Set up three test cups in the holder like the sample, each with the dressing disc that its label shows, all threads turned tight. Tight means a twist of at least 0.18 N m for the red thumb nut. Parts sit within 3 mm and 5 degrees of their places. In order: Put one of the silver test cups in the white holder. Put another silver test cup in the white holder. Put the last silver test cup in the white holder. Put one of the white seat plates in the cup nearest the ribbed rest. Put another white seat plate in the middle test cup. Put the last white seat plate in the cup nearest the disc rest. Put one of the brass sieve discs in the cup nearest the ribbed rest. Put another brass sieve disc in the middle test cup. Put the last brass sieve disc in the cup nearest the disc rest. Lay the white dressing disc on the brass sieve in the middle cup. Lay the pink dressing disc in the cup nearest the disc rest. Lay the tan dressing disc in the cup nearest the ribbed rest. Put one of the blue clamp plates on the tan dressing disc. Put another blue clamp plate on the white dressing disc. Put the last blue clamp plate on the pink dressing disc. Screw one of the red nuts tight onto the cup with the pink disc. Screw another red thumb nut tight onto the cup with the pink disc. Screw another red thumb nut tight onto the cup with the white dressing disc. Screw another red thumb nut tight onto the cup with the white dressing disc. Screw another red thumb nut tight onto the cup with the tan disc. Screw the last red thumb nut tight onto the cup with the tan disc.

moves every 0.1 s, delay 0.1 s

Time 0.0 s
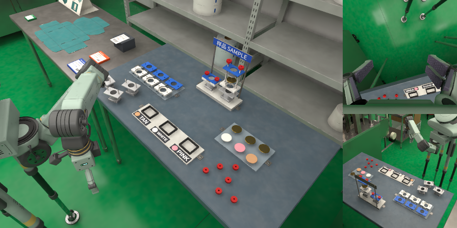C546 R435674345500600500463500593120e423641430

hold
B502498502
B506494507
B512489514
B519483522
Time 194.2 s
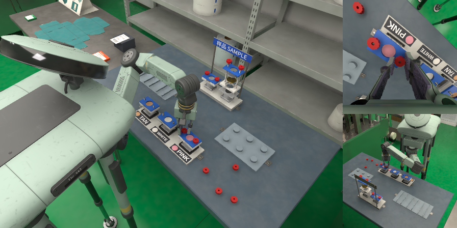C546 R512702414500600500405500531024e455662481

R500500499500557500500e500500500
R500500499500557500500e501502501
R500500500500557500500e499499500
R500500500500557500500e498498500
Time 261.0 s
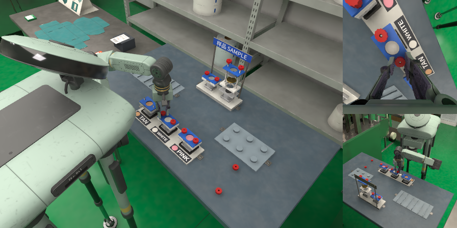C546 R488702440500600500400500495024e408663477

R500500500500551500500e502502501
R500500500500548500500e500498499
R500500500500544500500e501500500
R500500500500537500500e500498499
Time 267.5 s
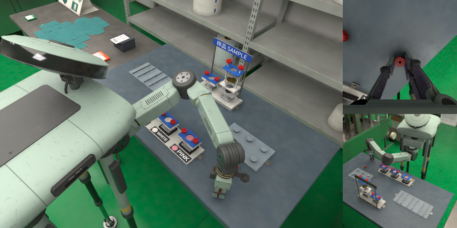C546 R543721355500600500477500403024e513660439

hold
hold
R500493500
R498484502500498500500
R493474511500491500500e490489509
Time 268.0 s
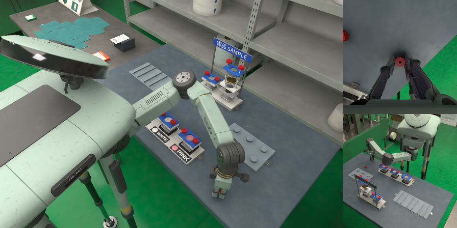C546 R543720355500600500477500403024e512660439

R486469520500483500500e487496518
R480469530500475500500e479495527
R475472537500469501500
R472476542500465501500e460484535
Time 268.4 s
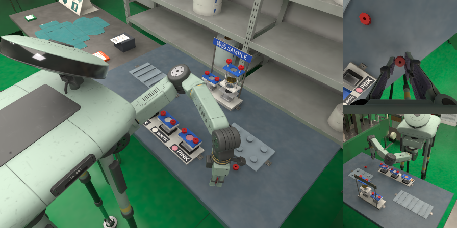C546 R538708362501600500500500400024e506657447

R470480544500463501500e462496536
R469484545500462501500e459500536
R469486546501461501500e451494533
R468487546501461501500e444490529
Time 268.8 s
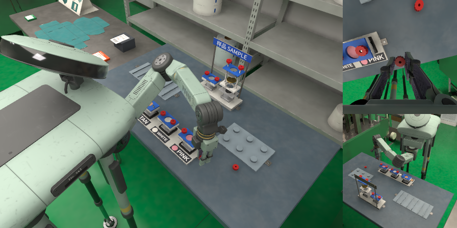C546 R526699380501600499551499414024e489654462

R468488546500461501500
R469491546500461501500
R469492546500461502500
R468493547500460501500e430499513
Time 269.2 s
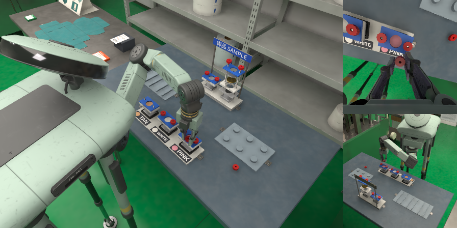C546 R513694400501600499589499454024e463650474

R469494546501461501500e432502508
R469496546501462501500
R469497545500462501500e428498493
R469498545500461501500e428497486
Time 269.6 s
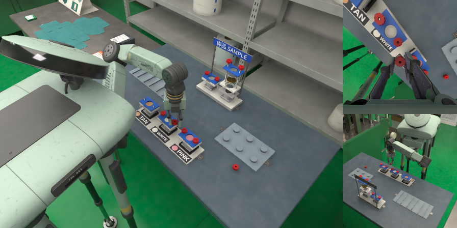C546 R499691419501600500599499510024e433651478

R469499546500461501500e433501482
R469502546501461501500e439506481
R470505545501463500500
R473509540501467500500
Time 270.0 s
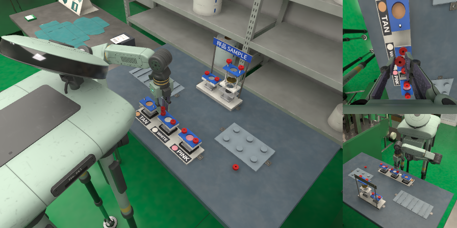C546 R486691439500600500578500563024e404652471

R478512531500473501500
R486513520500482501500
R493513510500492500500
R498508504501498500500
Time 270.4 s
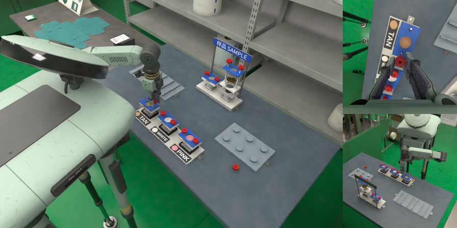C546 R477695452500600499547501588024e389654463

hold
hold
hold
R500502500
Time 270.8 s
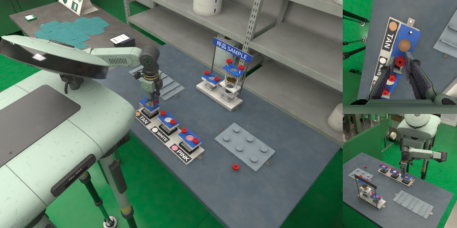C546 R476697453500600500546500589024e388655463

R500504500
R500505500
R500505500
R500505500
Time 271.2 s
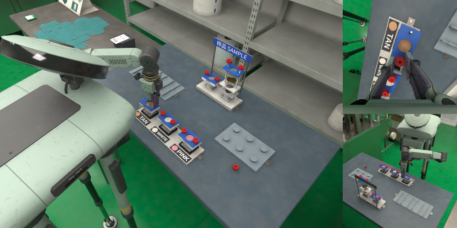C546 R476699453500600500546500589024e388656463

R500505500
R500504500
R500503500
hold
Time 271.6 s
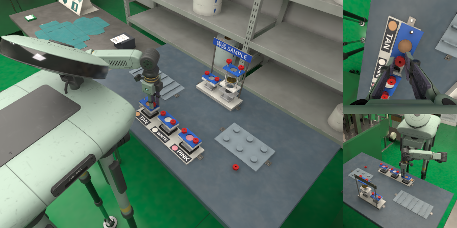C546 R476701453500600500546500589024e388656463

R500501500
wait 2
R500501500500522500500e500502501
R500501500500545500500
R500501500500555500500e505518512
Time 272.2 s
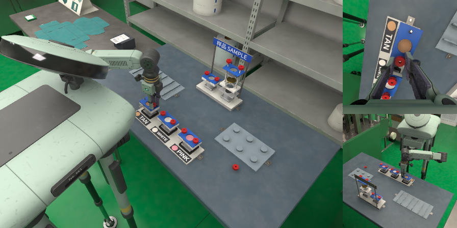C546 R476701453500600500556500583024e388656463

R500501500500557500500e504514509
R500501500500557500500e500504502
R500501500500557500500e499501500
R500501500500555500500e499499499
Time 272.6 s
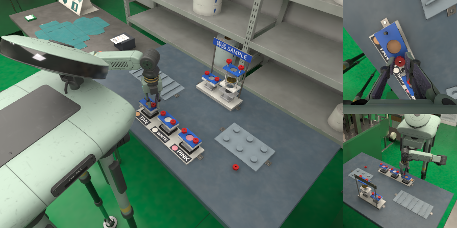C546 R476701453500600500599500516024e390662467

R500501500500556500500e499500500
R501501501500556500500e498497498
R501501500499556500500e499500500
R501501500500555500500e501504502
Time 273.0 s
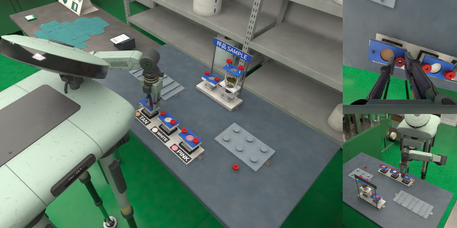C546 R476701453500600500579500439024e389661467

R501501500500556500500e499502501
R500501500500556500500e500501500
R500501500499556500500e499498498
R501501500499556500500e500500500
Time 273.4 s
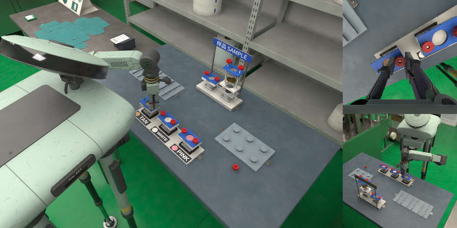C546 R476701453500600500511500401024e389661467

R501501500500555500500e501503502
R500501500500556500500e501503502
R500501500500555500500e500502501
R500501500500555500500e499497498
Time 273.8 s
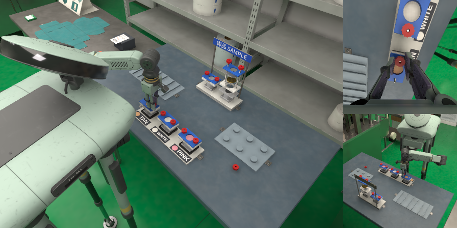C546 R476701453500600500434500425024e390662467

R500501500500555500500e500499499
R500501500500556500500e501502501
R500501500500556500500e501501501
R500501500500556500500e501500500
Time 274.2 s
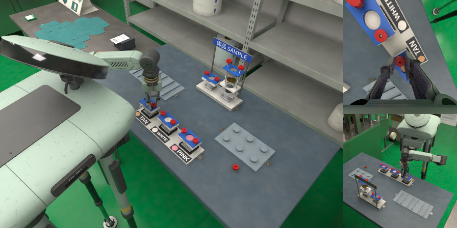C546 R476701453500600500400500496024e389662467

R500501500500556500500e499497498
R500501500500556500500e500500500
R500501500500555500500e501503502
R499501500500556500500
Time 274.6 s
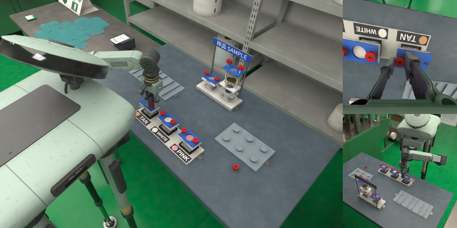C546 R476701453500600500429500570024e389662467

R499501500500551500500e510526515
R500501500500534500500
hold
hold
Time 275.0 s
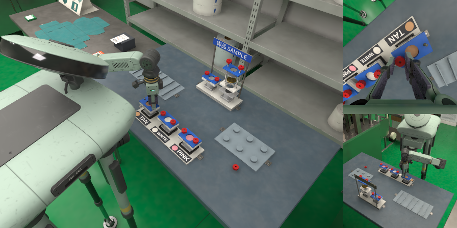C546 R476701453500600500490500599024e392669471

R500501500500500500500
R500501500500496500510
R501501500500477500500
R501501500500456500500e489473484
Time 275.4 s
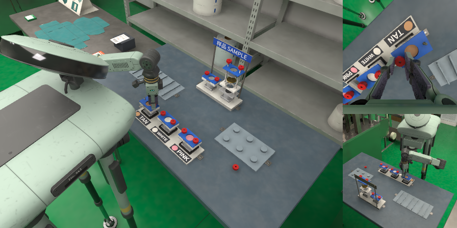C546 R476701453500600500490500599024e392669471

R500499500500446500500
R500499500500445500500e488463475
R500500501500445500500e492473481
R500500501501444500500e496485489
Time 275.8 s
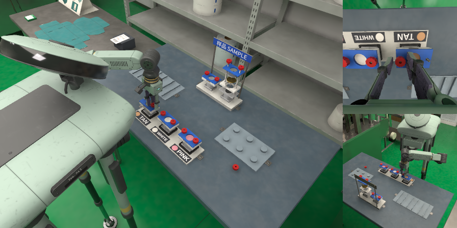C546 R476701453500600500427500569034e388656463

R500500500500444499500e499494494
R500500500500444499500e499499498
R500500500500444500500e500503502
R500500500500445500500e501503502
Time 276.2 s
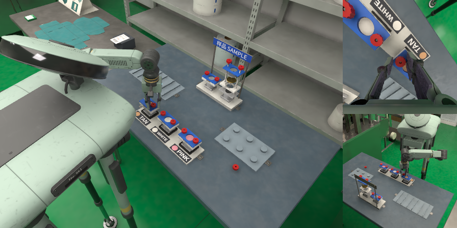C546 R476701453500600500400500493034e387652460

R500500500500445500500e500503502
R500499500500444500500e499500500
R500500501500445500500e499497498
R500500501500444500500e499499499
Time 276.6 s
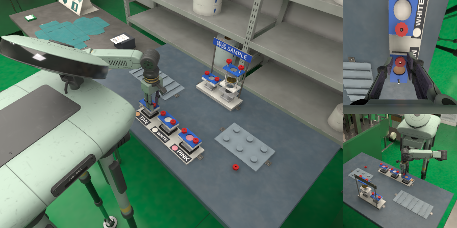C546 R476701453500600500436500423034e387653461

R500500500500444500500e500503502
R500500500500444500500e500502501
R500500500500444500500e499497497
R499500500500445500500e499499499
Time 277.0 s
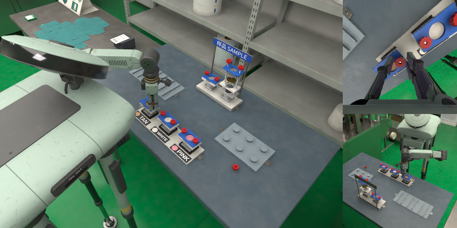C546 R476701453500600500513500401034e387653461

R499500500500444500500e499500500
R500500500500444500500e500501501
R500500499500445500500e501503502
R500500499500445500500e501502501
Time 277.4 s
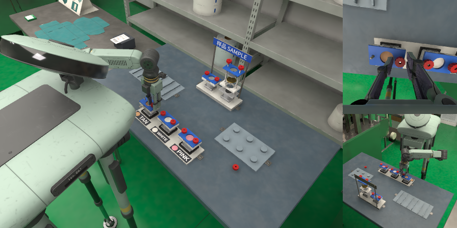C546 R476701453500600500582500442034e387652460

R500500500500445500500e500497498
R500500500500444500500e500499499
R500500500500445500500e500500500
R500501500500448500500e501503502
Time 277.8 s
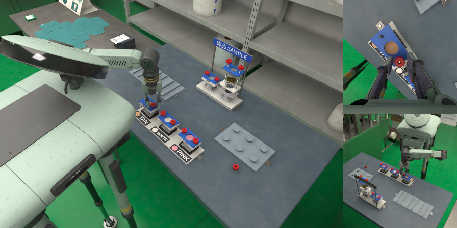C546 R476701453500600500598500520034e387652460

R500500500500466500500e501504503
R500500500500487500500
hold
R500500500500500500482
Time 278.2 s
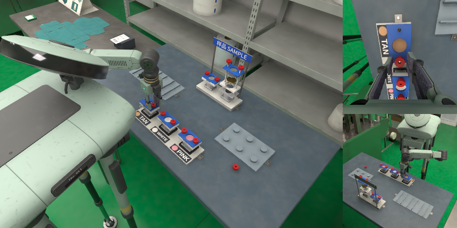C546 R476701453500600500576500564034e387653461

hold
hold
hold
hold
